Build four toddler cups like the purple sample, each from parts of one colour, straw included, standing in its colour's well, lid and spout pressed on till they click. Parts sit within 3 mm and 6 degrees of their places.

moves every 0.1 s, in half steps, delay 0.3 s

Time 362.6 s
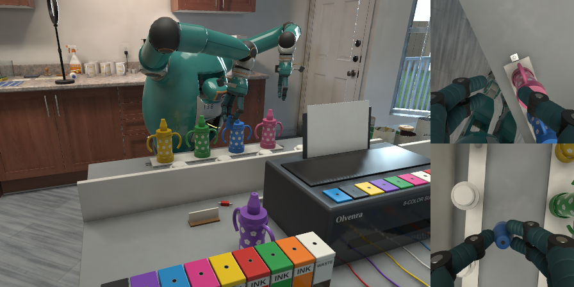C520 R514576507477597490458500591014t500483645i512512646m488516647e465506470 L577570578501600501489501401035t500526645i512474647m488474647e595503650

R524484603501532499500
R524486603500532500500
R523490599500530500500
R518508573501522499500
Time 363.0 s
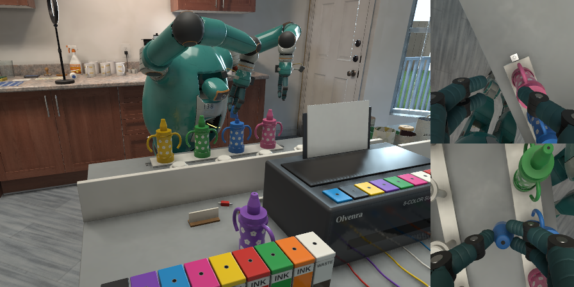C520 R520572530476597496481499598014t500483645i512512646m488516647e480502479 L577570578501600501489501401035t500526645i512474647m488474647e595502650

R510526543501514499500
R503522519
R501508504
hold
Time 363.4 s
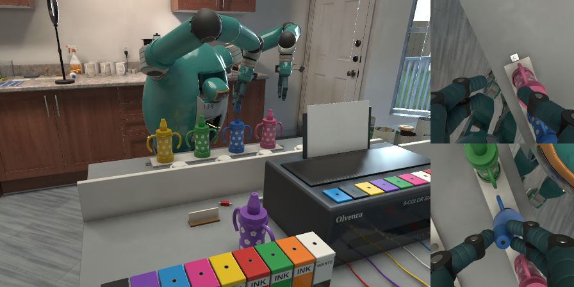C520 R524572548476597500500500600014t500483645i512512646m488516647e493499490 L577570578501600501489501401035t500526645i512474647m488474647e595502650

hold
R500508500502500496500
R499516501503500492500
R497522500502500493500
R500526500
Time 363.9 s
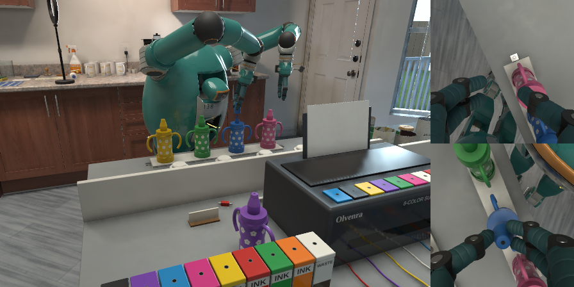C520 R525574550476597501502499600014t500483645i512512646m488516647e495501491 L577570578501600501489501401035t500526645i512474647m488474647e595502650

R501528501
R500528500
R500526500
R500524500
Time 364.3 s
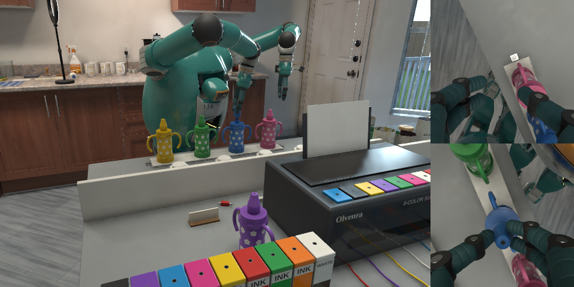C520 R524578550480598502502498600014t500483645i512512646m488516647e495502489 L577570578501600501489501401035t500526645i512474647m488474647e595502650

R500522500
R500520500
R500526500
R500532497
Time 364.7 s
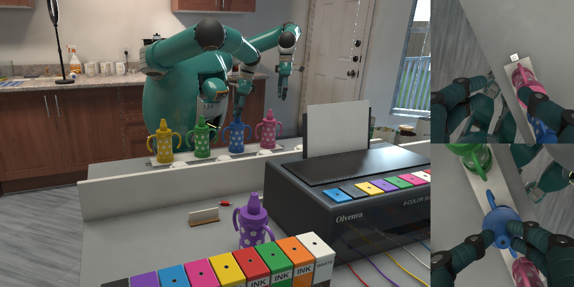C520 R525584550480598502502498600014t500483645i512512646m488516647e496506489 L577570578501600501489501401035t500526645i512474647m488474647e595502650

R500532497
R500528497
R499518499
R499506499
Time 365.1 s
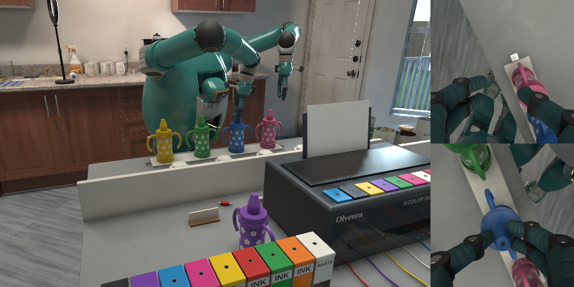C520 R525586550480598502502498600015t500482644i512512646m488516646e497507489 L577570578501600501489501401035t500526645i512474647m488474647e595502650

R499496499
R499490499
R499490499
R500492500
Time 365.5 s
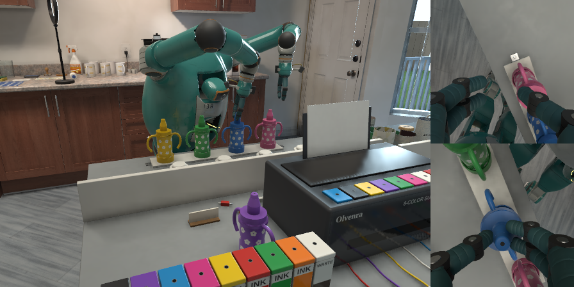C520 R525585550480598503502498600015t500482644i512512646m488516646e497507489 L577570578500600501489501401035t500526645i512474647m488474647e595503650

hold
hold
hold
R500504500
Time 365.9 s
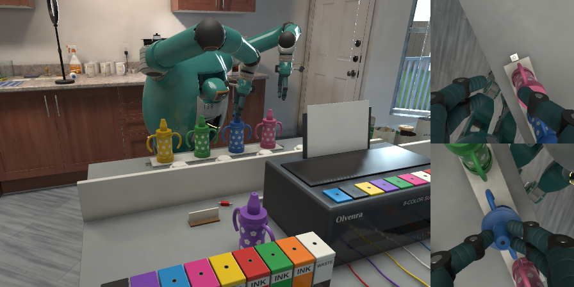C520 R524584550480598502502498600014t500483645i512512646m488516646e496506489 L577570578501600500489501401035t500526645i512474647m488474647e595503650

R500508500
hold
hold
hold
Rt500508497i500494498m500493498
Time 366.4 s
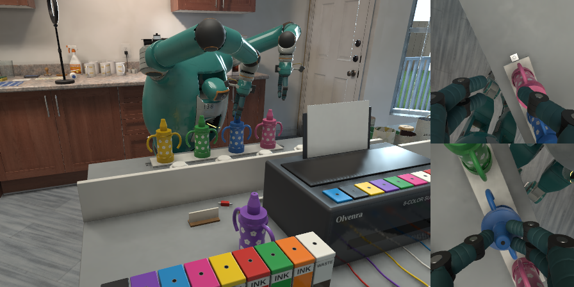C520 R524585550480598502502498600014t500483645i512512646m488516646e496506489 L577570578501600501489501401035t500526645i512474647m488474647e595502650

R500498500t500499500i500499500m500499500
R500496500t500499500i500502500m500501500
R501492499t500498500i500503500m500503500
R500470500t500497500i500504500m500504500
R497446494t500492500i500511500m500508500
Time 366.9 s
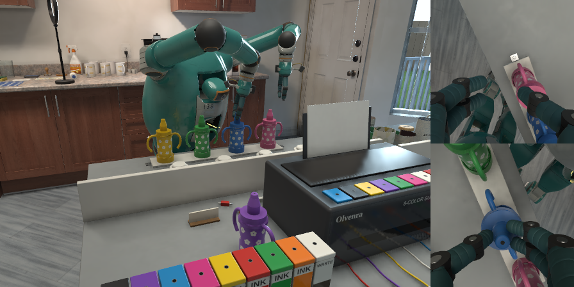C520 R525585550480598502502498600017t500481645i512513647m488516647e496506489 L577570578501600501489501401035t500526645i512474647m488474647e595502650

R483438470t500484500i500518500m500516500
R466440442t500483500i500520500m500518500
R455446425t500488500
R455452422i500508500
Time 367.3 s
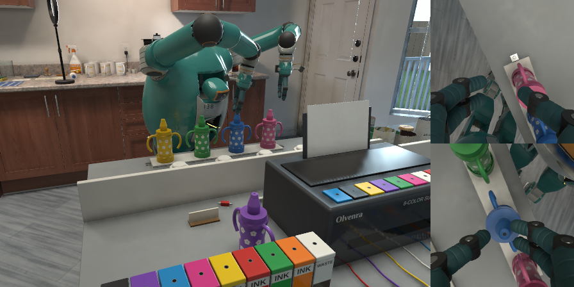C520 R524576549480598502502498600028t500476645i512520647m488522647e494502489 L577570578501600501489501401035t500526645i512474647m488474647e595502650

R462462435
R474474454
R485486475
hold
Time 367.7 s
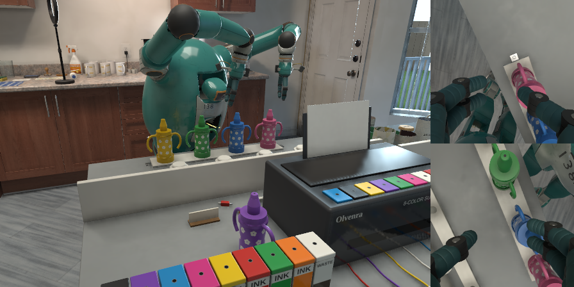C520 R515565533481598503502498600058t500462645i512537647m488537647e477497479 L577570578500600501489501401035t500526645i512474647m488474647e595502650

hold
hold
R501500499 E492500
E469500
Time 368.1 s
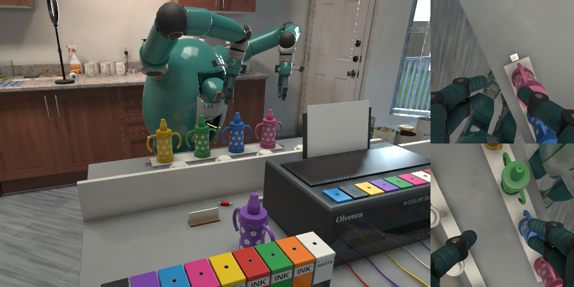C520 R512562528480598502502498600059t500461645i512537647m488538647e470496476 L577570578500600501489501401035t500526645i512474647m488474647e595503650

E436500
E403500
E381500
E375500
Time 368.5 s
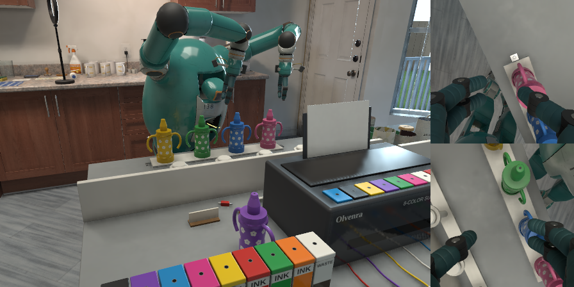C520 R512562528480598502502498600059t500461645i512537647m488538647e470496476 L577570578501600501489501401035t500526645i512474647m488474647e595502650

E386500
E414500
E450500
hold
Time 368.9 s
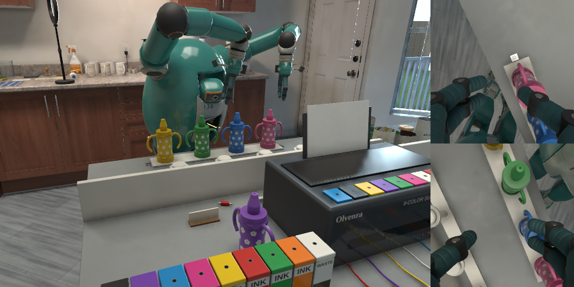C520 R512562528480598502502498600059t500461645i512537647m488538647e470496476 L577570578501600501489501401035t500526645i512474647m488474647e595502650

hold
hold
hold
hold
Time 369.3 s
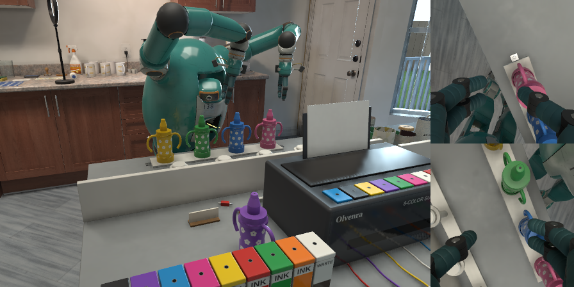C520 R512562528480598502502498600059t500461645i512537647m488538647e470496476 L577570578501600501489501401035t500526645i512474647m488474647e595502650

hold
hold
hold
hold
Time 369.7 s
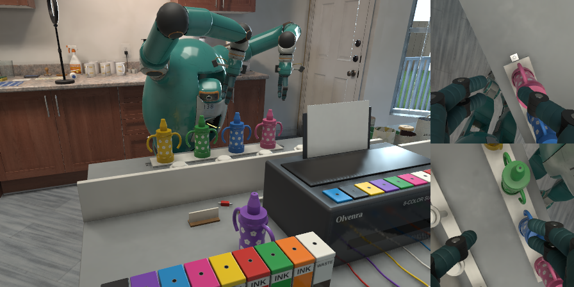C520 R512562528480598502502498600059t500461645i512537647m488538647e470496476 L577570578501600501489501401035t500526645i512474647m488474647e595502650

hold
hold
hold
hold
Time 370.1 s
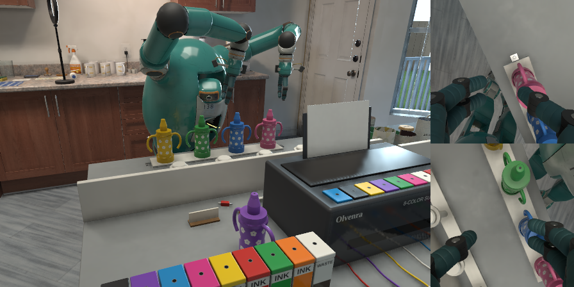C520 R512562528480598502502498600059t500461645i512537647m488538647e470496476 L577570578501600501489501401035t500526645i512474647m488474647e595502650

done
